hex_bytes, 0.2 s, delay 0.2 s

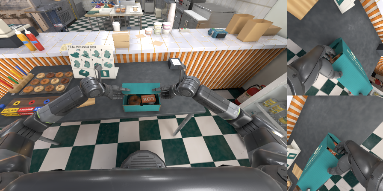R 85 453 400, -85 46 27, 53 72 45, 69, tips 15 5 124, 22 89 125, 4 89 125, -12 90 122, -28 92 108. L -115 452 398, 84 45 30, 54 -72 -44, 66, tips 15 -8 124, 21 -88 125, 4 -89 125, -12 -85 122, -28 -87 110. Base. Head -1 51. Camera 657, 0 78 62, 100 0 0

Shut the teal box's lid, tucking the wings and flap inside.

75F81B81B8088677614BD8008008008008008008008008008008008008008008007657E58157FB8618A261D80181A80180080080080080080080080D800800800800800800800800800
